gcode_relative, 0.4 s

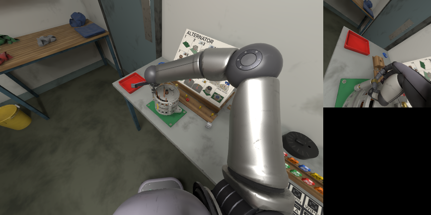R 575 -7 153, 0 0 -100, 100 -7 0, 2, tips 15 28 90, 15 49 92, 6 36 60, -8 34 53. Base. Head -6 54. Camera 123 -9 613, 58 -6 -81, -10 -100 0

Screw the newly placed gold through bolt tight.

G91 G1 X-0.9 Y-0.1 Z0.7 A0.1 B0.1 C-15.2 S0.0
M100 (thumb) 0.1 0.7 -1.0
M100 (index) 0.1 -0.9 -1.0
M100 (middle) 0.0 0.1 -2.6
M100 (ring) 0.0 0.0 -1.1
